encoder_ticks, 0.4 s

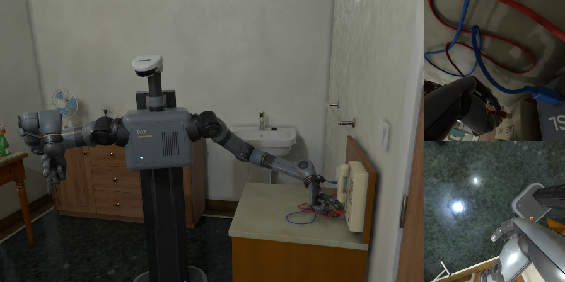R joints -33 72 56 130 -88 90 14, 396 -359 273, 89 12 -45, -45 1 -89, 41, tips 17 7 124, 27 85 125, 6 44 75, -13 40 67. L joints -33 42 36 87 -82 43 -15, 410 656 64, 89 44 -6, -20 52 83, 0, tips 14 -36 122, 24 -56 124, 6 -45 63, -14 -43 56. Torso joints 611. Base. Camera 1468 11 661, -95 15 -26, 16 99 -3
1670,2870,2685,3529,1050,3068,2210,41,17,7,124,27,85,125,6,44,75,-13,40,67,1674,2526,2455,3040,1111,2534,1872,0,14,-36,122,24,-56,124,6,-45,63,-14,-43,56,611,0,0,2048

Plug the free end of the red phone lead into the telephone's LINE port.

1671,2872,2684,3528,1050,3067,2211,41,17,8,124,27,85,125,6,44,75,-13,40,67,1738,2548,2470,2905,1233,2685,1730,0,20,-61,112,22,-32,112,6,-45,63,-13,-43,56,611,0,0,2048
